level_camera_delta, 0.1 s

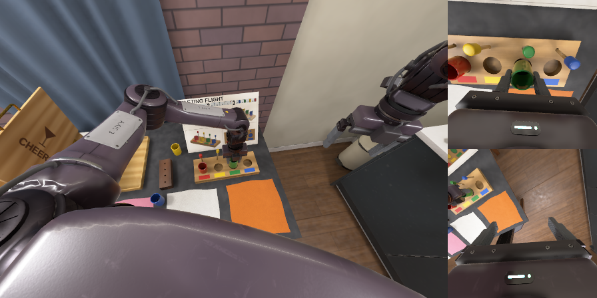R 351 345 233, 0 100 0, 97 0 -25, 110. L 48 669 369, 0 100 1, 99 0 12, 45. Base. Camera 750, 0 84 55, 100 0 0

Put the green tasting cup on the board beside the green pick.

R500500500500500500500 L500504500500500500495 B500500500
